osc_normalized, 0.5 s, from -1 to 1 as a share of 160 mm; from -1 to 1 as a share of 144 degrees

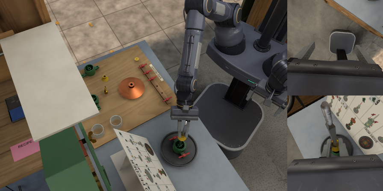R 660 -35 176, 53 40 -75, 60 -80 1, 18. L 413 162 301, 0 0 -100, 0 -100 0, 110. Base. Camera 1156 147 1306, -41 -33 -85, -62 78 0

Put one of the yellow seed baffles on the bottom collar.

[0.000, -0.005, -0.445, 0.000, 0.000, 0.000, 1.00, 0.000, 0.000, 0.000, 0.000, 0.000, 0.000, -1.00, 0.000, 0.000, 0.000]
